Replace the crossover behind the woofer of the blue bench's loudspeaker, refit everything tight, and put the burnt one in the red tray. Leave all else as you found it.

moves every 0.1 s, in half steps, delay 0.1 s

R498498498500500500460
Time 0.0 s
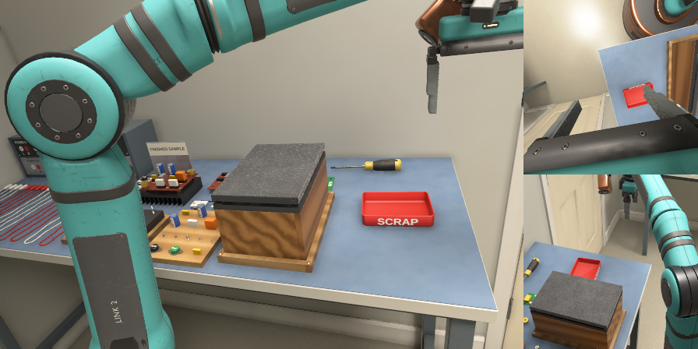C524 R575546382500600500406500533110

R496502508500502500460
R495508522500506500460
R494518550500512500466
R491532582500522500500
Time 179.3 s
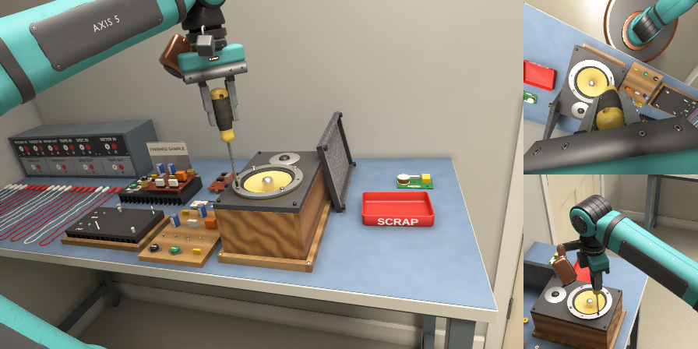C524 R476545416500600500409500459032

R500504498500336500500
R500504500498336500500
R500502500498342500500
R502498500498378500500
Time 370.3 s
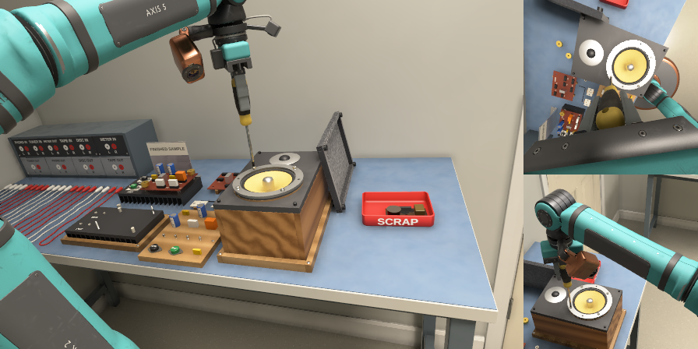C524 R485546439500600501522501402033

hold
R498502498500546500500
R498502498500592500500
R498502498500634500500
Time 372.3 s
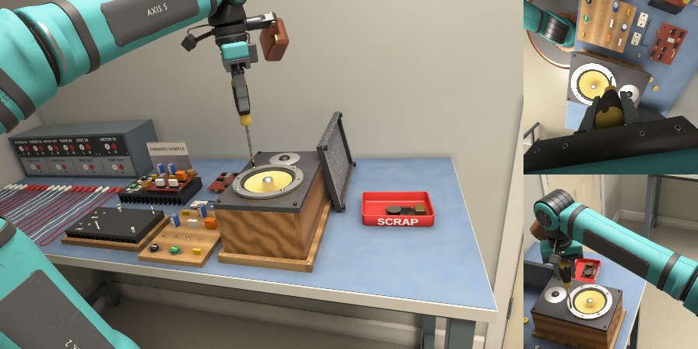C524 R484546439500600500494500600033

R498502498498664500500
R498502498498664500500
R500502498498664500500
R500502498498660500500
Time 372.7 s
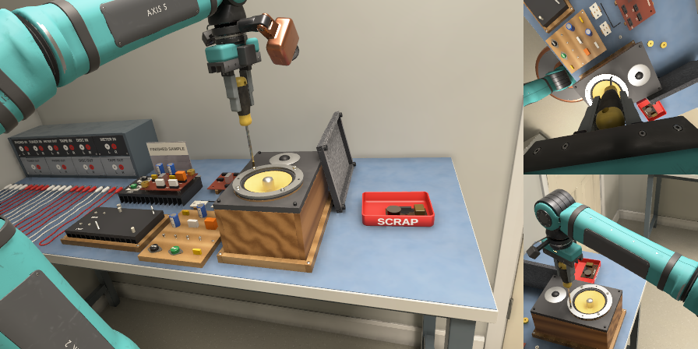C524 R484546439500600500577500564033

R500496498498622500500
R498490498498572500500
R498488498500496500500
R498488498500428502500
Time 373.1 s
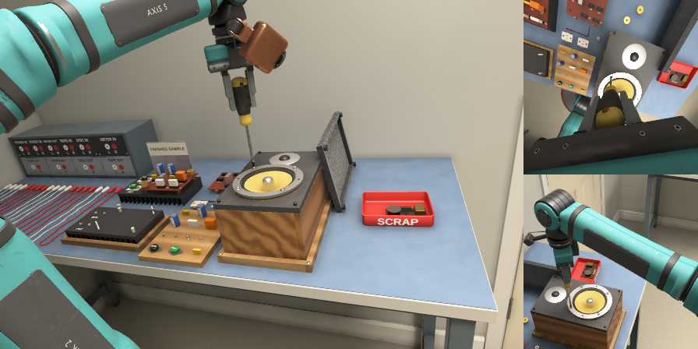C524 R484545439499600500598501521033

R500492498500378502500
R500496498500352500500
R500498498500344500500
R498498496502340500500
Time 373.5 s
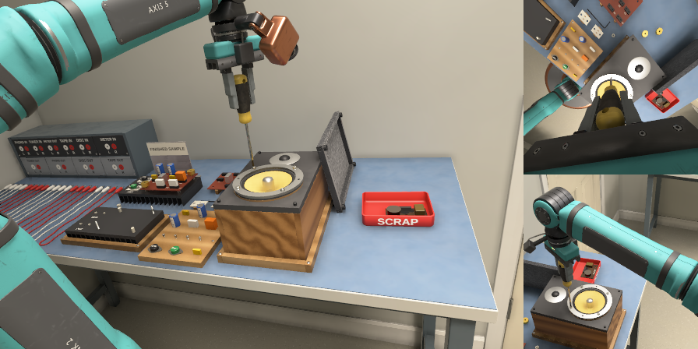C524 R484544439499600499572501570033

R498498496502340500500
R500498498502340500500
R500498498500340500500
R500498498500338500500
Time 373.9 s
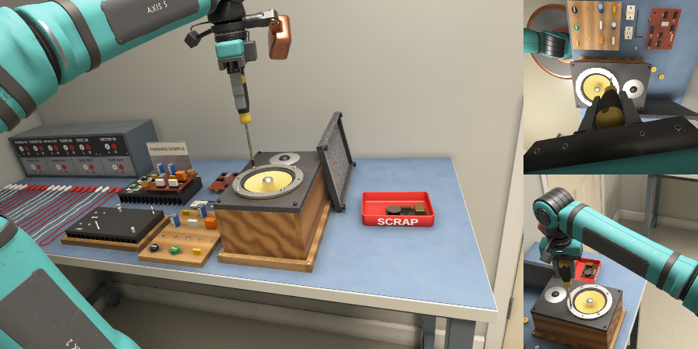C524 R484544439500600499488501599033

R500496498500338500500
R500496498500338502500
R500496498500340502500
R500498498500340502500
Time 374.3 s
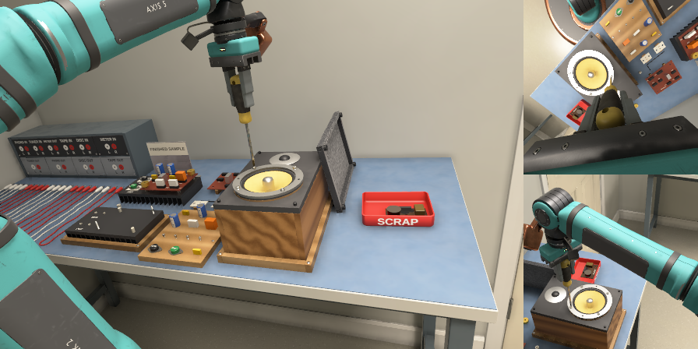C524 R484544439501600499419501558033

R500498498500340502500
R498498498502338502500
R498498498502338500500
R498498498500338500500
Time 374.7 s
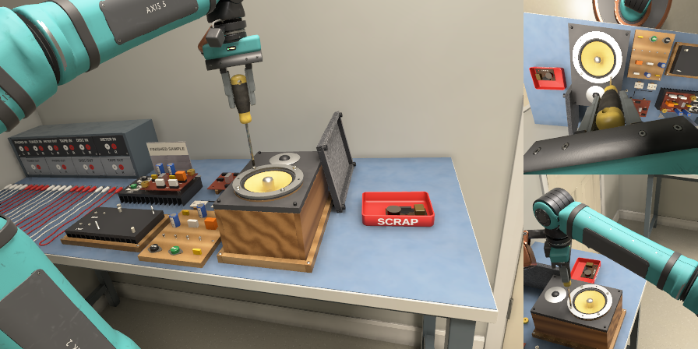C524 R485544439501600499401501490033

R500498498500338500500
R500496498498338500500
R500496498500338502500
R498496498500340500500
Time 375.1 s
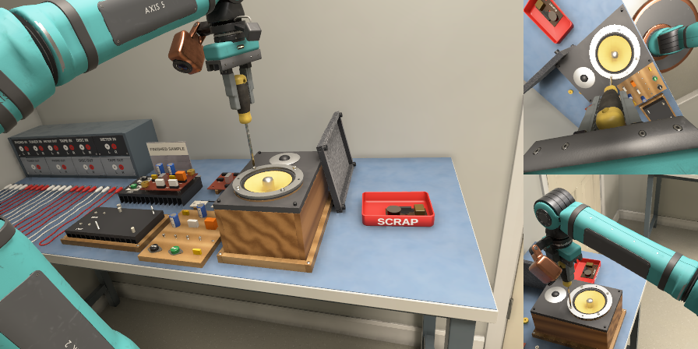C524 R485544439501600500449501414033

R498498498500342500500
R498504498500376500500
R500510498
R500510498498462500500
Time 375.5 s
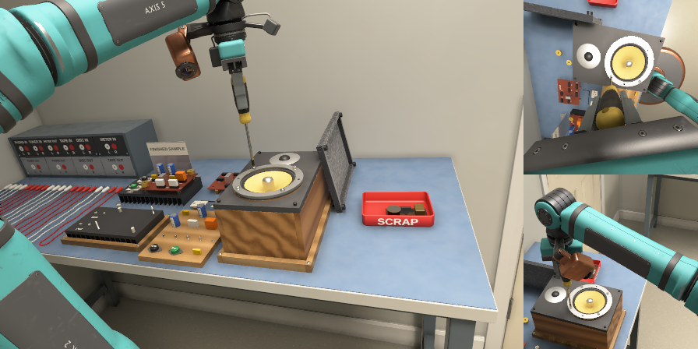C524 R484545439500600501512501401033

hold
R498502498
R498502498500498500500
hold
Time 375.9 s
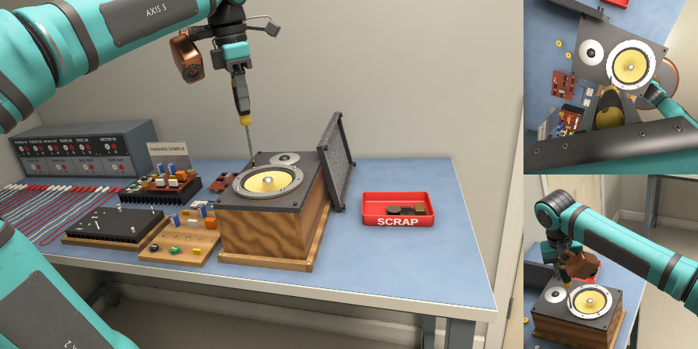C524 R484546439500600501522500403033

hold
R500502498500546500500
R500502498500592500500
R500502498500634500500
R500502498500652500500
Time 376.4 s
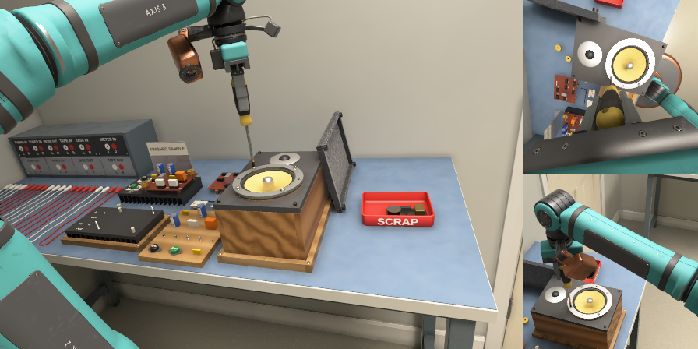C524 R484546439501600500499500400033

R500502498500660500500
R500502498500662500500
R500502498500664498500
R498502496500664498500
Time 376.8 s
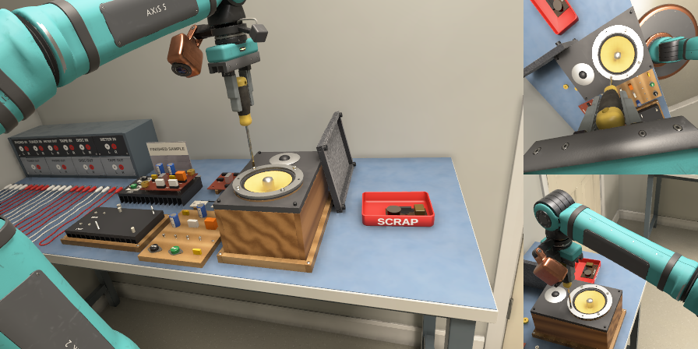C524 R485546439501600500435500424033

R498502496500664498500
R498502496500664498500
R500502496500664500500
R500502498500664500500
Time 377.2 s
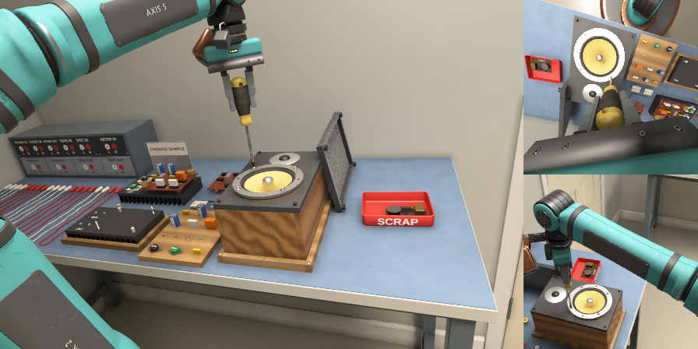C524 R484546439501600499400501496033

R500502498500662500500
R498502498498662498500
R498502498498662498500
R498502498498664500500
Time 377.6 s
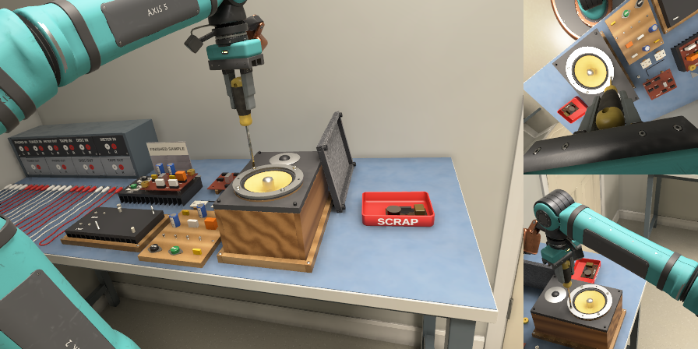C524 R485546439500600499429500571033

R498502498498664500500
R498502498498664500500
R498502498498664500500
R498502498498664500500
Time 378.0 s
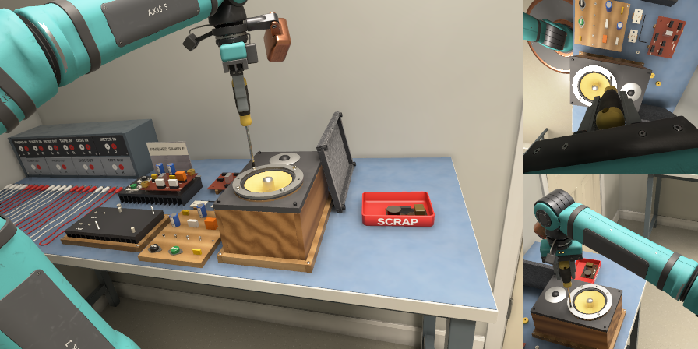C524 R484546439499600500504500600033

R498502498498664500500
R498502498498664500500
R498500498498658500500
R500496498500622500500
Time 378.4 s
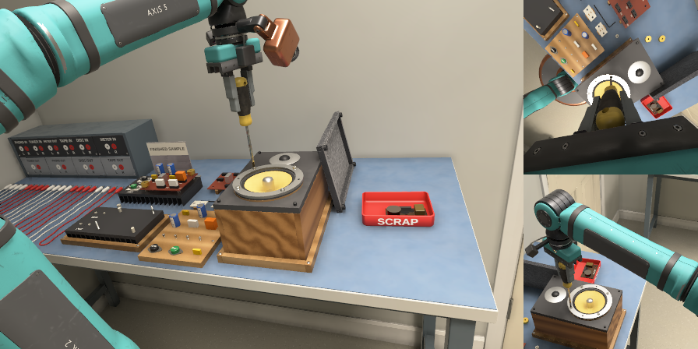C524 R484546439499600500577500564033

R500490498500572502500
R500488498500496502500
R498488498500426502500
R498492498500378500500
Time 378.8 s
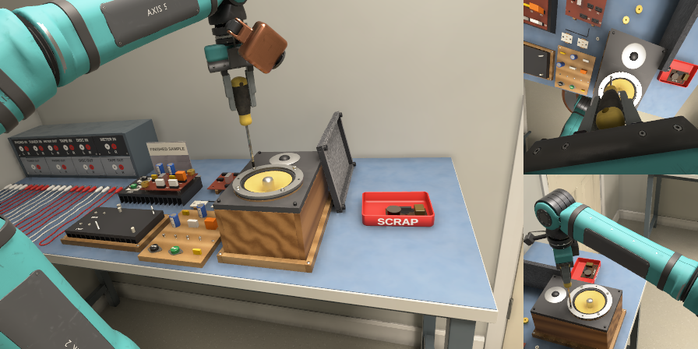C524 R484545439499600500598501521033

R498496498500352500500
R500498498500344498500
R500498498502340500500
R500498498502340500500
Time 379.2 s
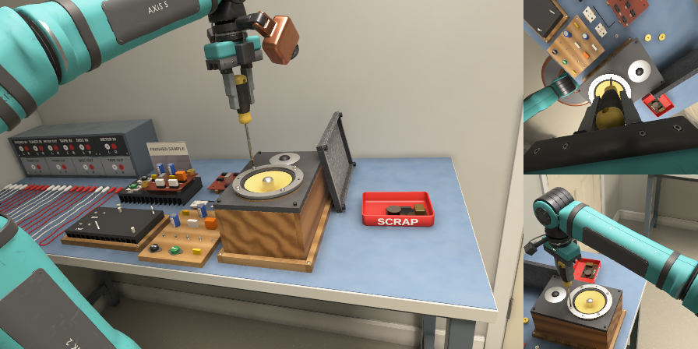C524 R484545439499600499564501577033

R500498496500340500500
R498498496500340500500
R498498496500338500500
R498496498500338502500
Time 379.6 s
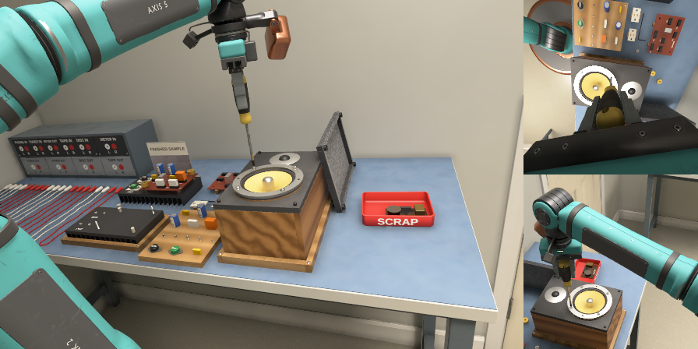C524 R484545439500600499488501599033

R500496498502338502500
R500496498502340502500
R500498498502340502500
R500498498500340500500
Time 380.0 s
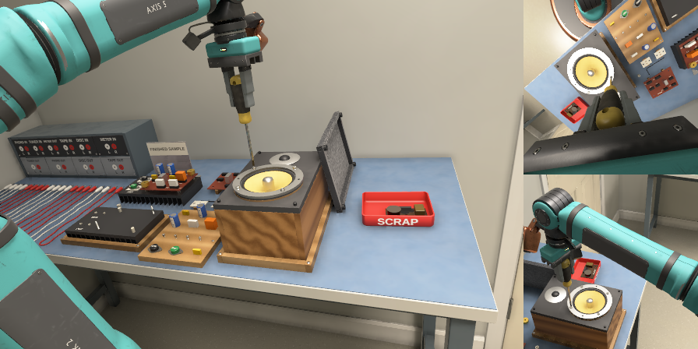C524 R484545439500600499419501558033

R500498498500338500500
R500498498500338500500
R500498498500338500500
R500498498500338502500
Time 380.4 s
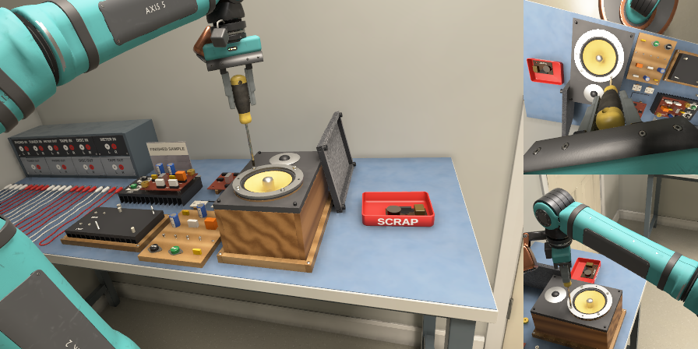C524 R484545439501600500405501469033

R498498498500338500500
R498496498500338500500
R498496498500340500500
R498498498500342500500
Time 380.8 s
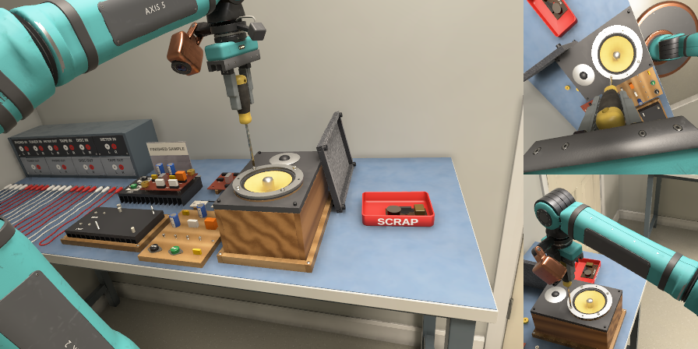C524 R484545439501600501458501409033

R500504500498376500500
R500510500498420500500
R500510498
hold
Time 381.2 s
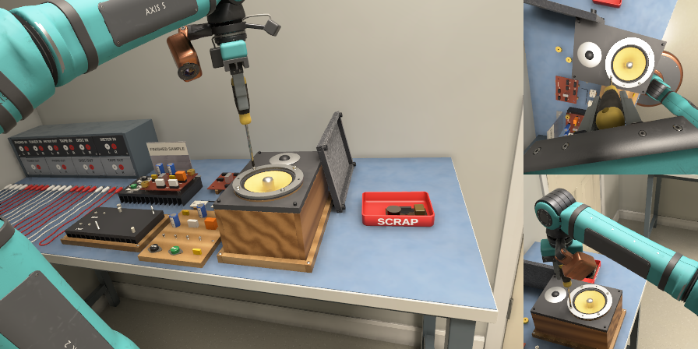C524 R484545439500600501516501401033

R498502498
hold
hold
R500502498500546500500
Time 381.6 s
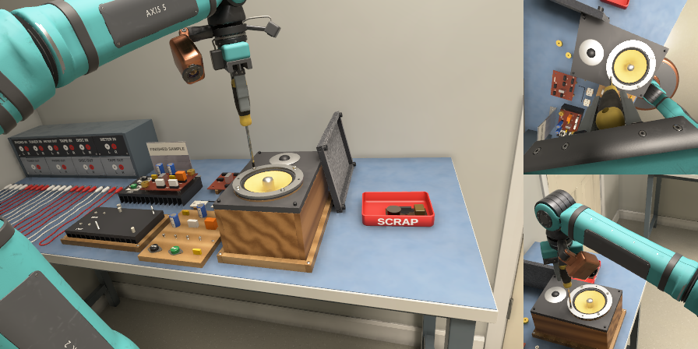C524 R484546439500600500523500403033

R500502498500592500500
R500502498500634500500
R500502498500654500500
R500502498500660500500
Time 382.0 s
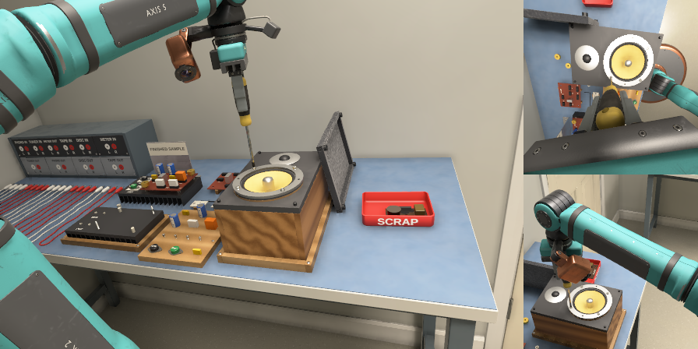C524 R484546439501600500490500400033

R498502496500662498500
R498502496500662498500
R498502496500664498500
R500502496500664500500
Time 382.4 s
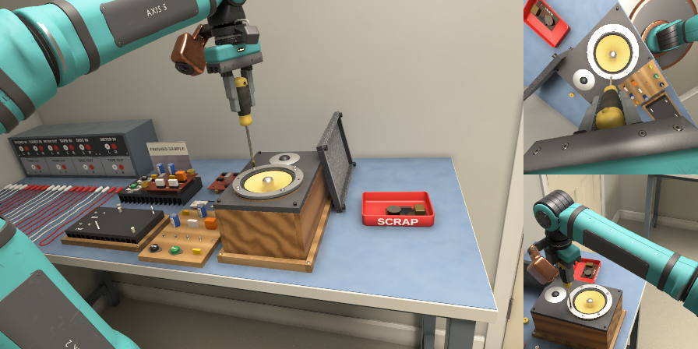C524 R484546439501600500415501447033

R500502496500664500500
R500502498500664500500
R498502498500664498500
R498502498498664498500
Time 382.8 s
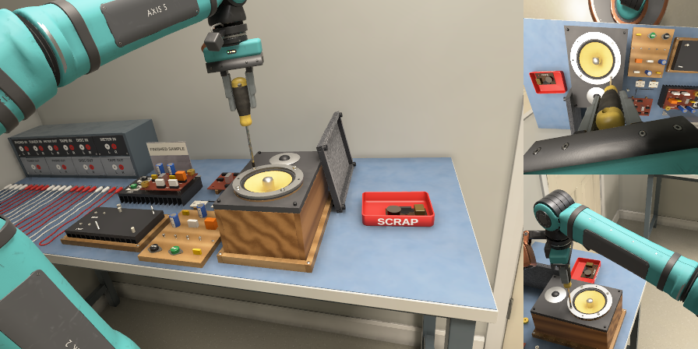C524 R485546439500600499404500527033

R498502498498664498500
R498502498500664500500
R498502498500664500500
R498502498500664500500
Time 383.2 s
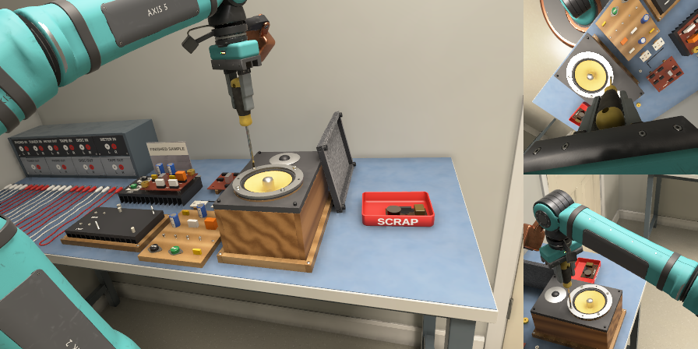C524 R484546439500600499455501589033

R498502498498664500500
R498502498498664500500
R498502498498664500500
R498502498498664500500
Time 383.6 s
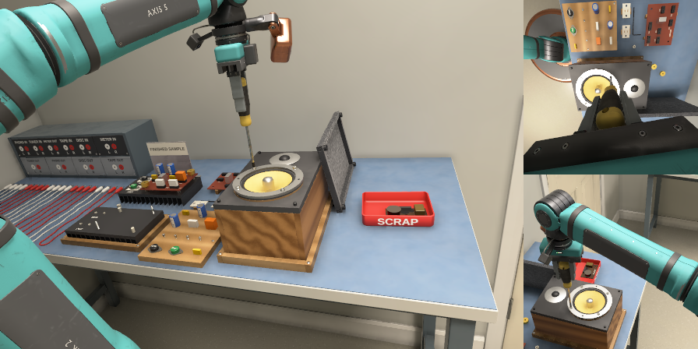C524 R484546439499600500525500597033

R500502498498664500500
R500500498500658500500
R500496498500622500500
R498490498500572500500
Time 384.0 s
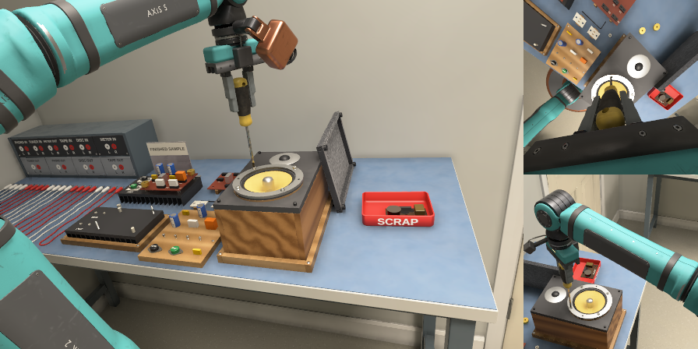C524 R484546439499600500588500547033

R498488498500496500500
R498488498500426502500
R500492498500378502500
R500496498500352500500
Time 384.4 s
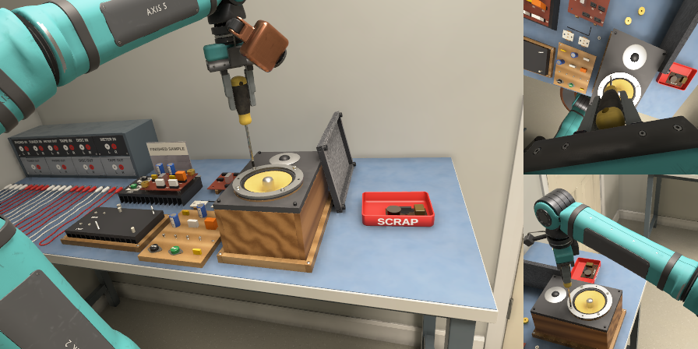C524 R484545439499600500593501538033

R500498498500344500500
R498498496502340500500
R498498498500340500500
R500498498502340500500
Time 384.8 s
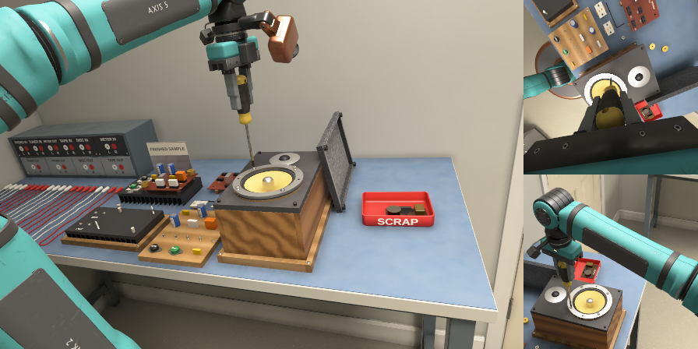C524 R484545439499600499547501588033

R500496498500338500500
R500496498500338500500
R500496498500338500500
R500498498502340502500
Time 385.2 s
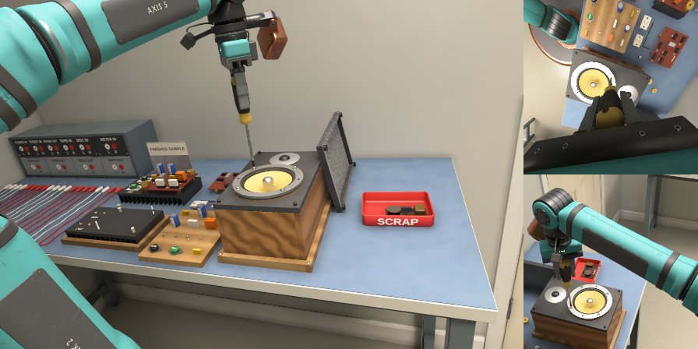C524 R484545439500600499467501594033

R500498498502340502500
R500498498500340502500
R500498498500338500500
R498498498500338500500
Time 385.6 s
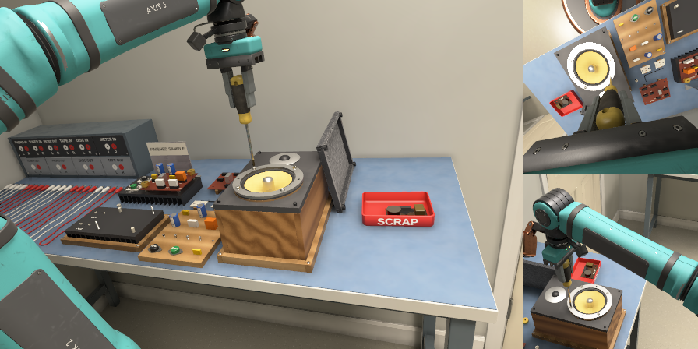C524 R485545439501600499405501531033

R498498498500338500500
R498498498500340502500
R500496498500340502500
R500496498500340502500
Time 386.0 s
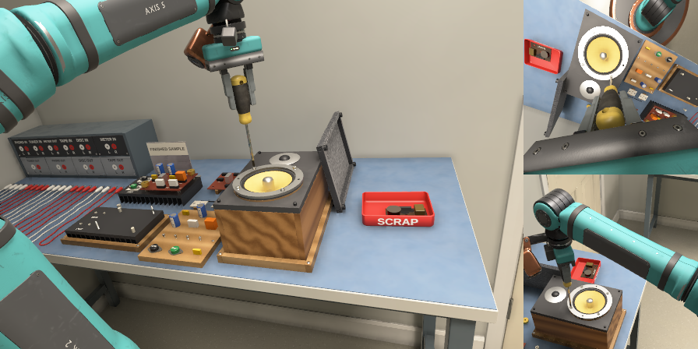C524 R484545439501600500413501451033

R500496498500338500500
R498498498500338500500
R498498498500340500500
R498504498500376500500
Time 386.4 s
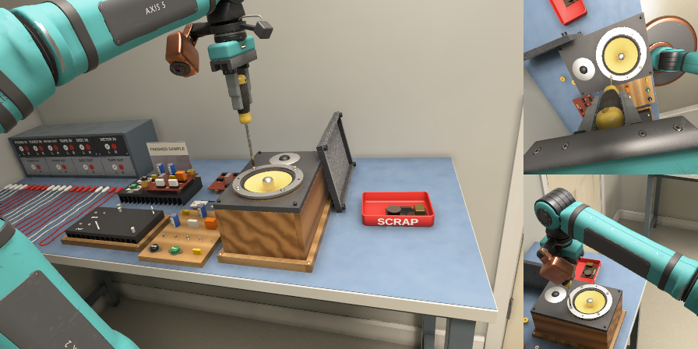C524 R484545439501600501468501405033

R500510498500420500500
R500510498
hold
R498502498500496500500
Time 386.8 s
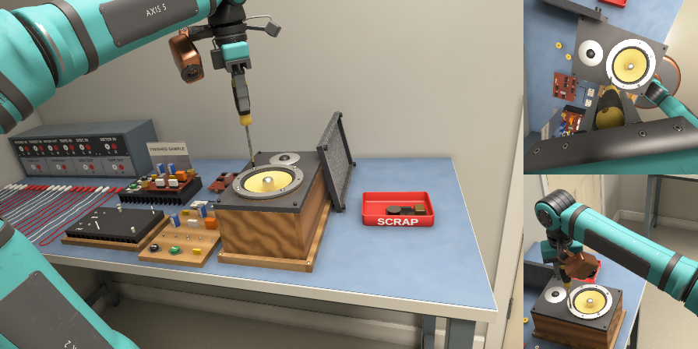C524 R485546439500600501521501402033

hold
hold
R498502498500546500500
R500502498500592500500
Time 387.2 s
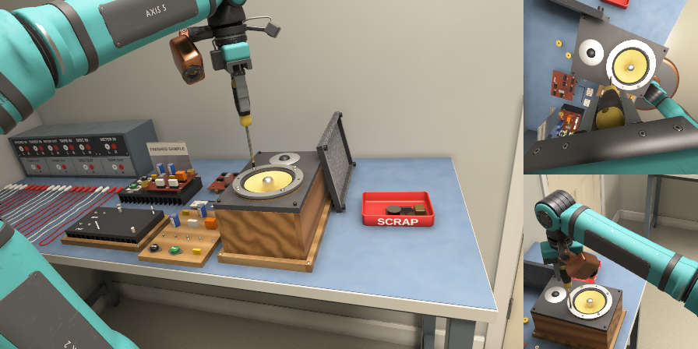C524 R484546439500600501522501402033

R500502498500634500500
R500502498500652500500
R500502498500660500500
R500502498500662500500
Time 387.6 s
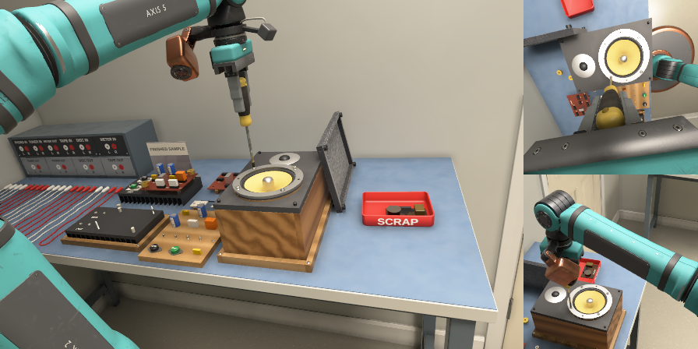C524 R484546439501600500461500408033

R500502498500664500500
R498502496500664500500
R498502496500664498500
R498502496500664498500
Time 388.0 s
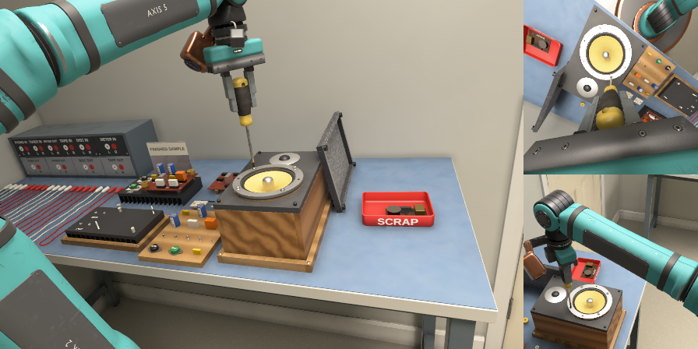C524 R485546439500600500406500466033

R498502498500662498500
R500502498500662500500
R500502498500662500500
R498502498500664500500
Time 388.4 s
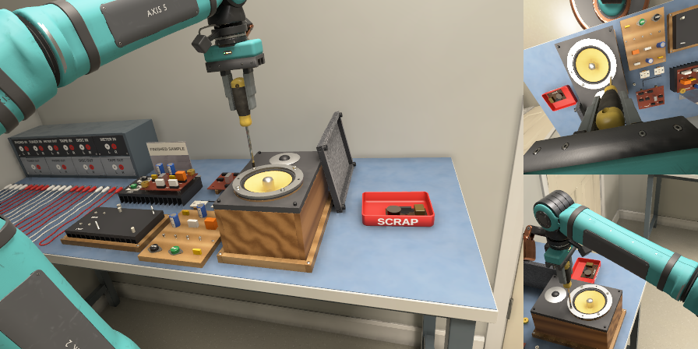C524 R484546439500600499411501546033

R498502498498664500500
R498502498498664500500
R498502498498664500500
R498502498498664500500
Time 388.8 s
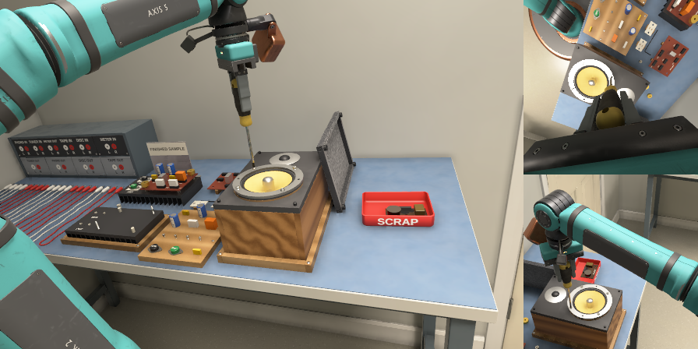C524 R484546439499600499484500599033

R498502498498664500500
R498502498498664500500
R498502498498664500500
R498502498498664500500
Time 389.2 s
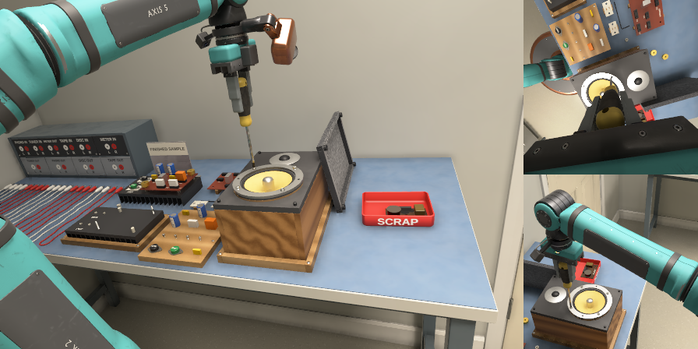C524 R484546439499600500562500578033

R498502498500658500500
R498496498500622500500
R500490498500572500500
R500488498498496502500
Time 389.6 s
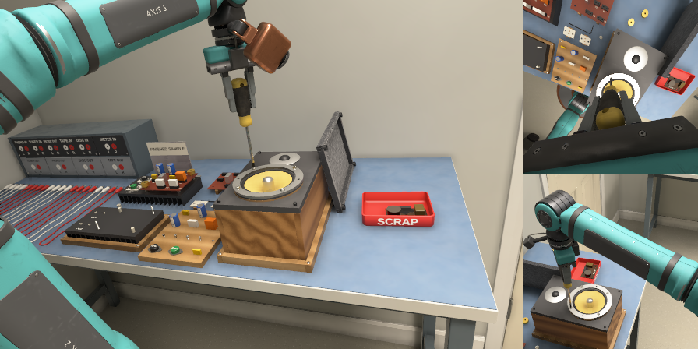C524 R484546439500600501597500525033

R500488498500426502500
R500492498500378502500
R500496498500352500500
R498498498500344500500
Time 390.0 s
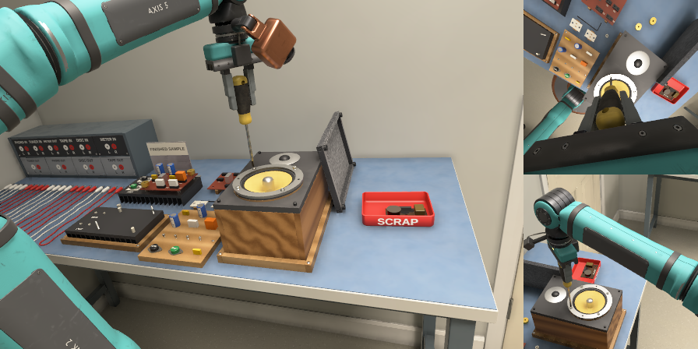C524 R484545439499600500584501554033

R498498498502340500500
R498498498502340500500
R500498498502338500500
R500498498502338500500
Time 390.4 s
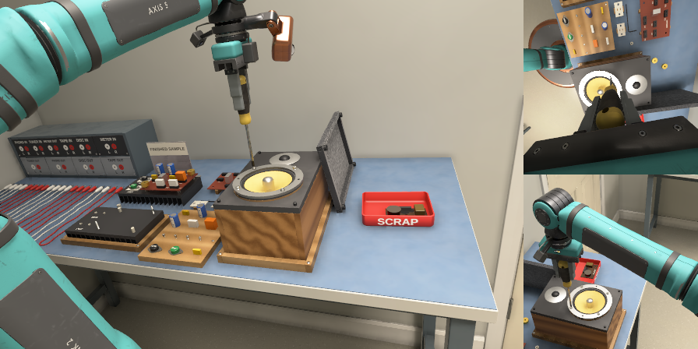C524 R484545439499600499508501600033

R500496498500338500500
R500496498500340500500
R500496498500340500500
R500498498500340502500
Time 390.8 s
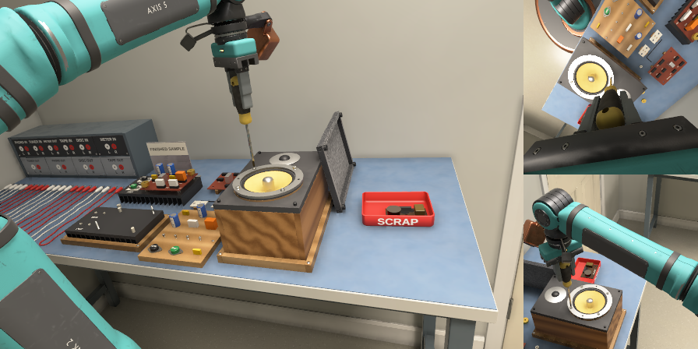C524 R485545439501600499432501574033

R498498498500338502500
R498498498500338502500
R500498498500338502500
R500498498500340500500
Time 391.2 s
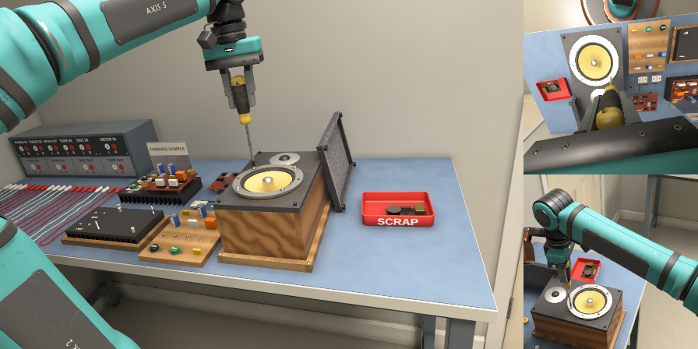C524 R484545439501600499400501500033

R500498498500340500500
R500498498500340500500
R498496498500338502500
R498496498500338502500
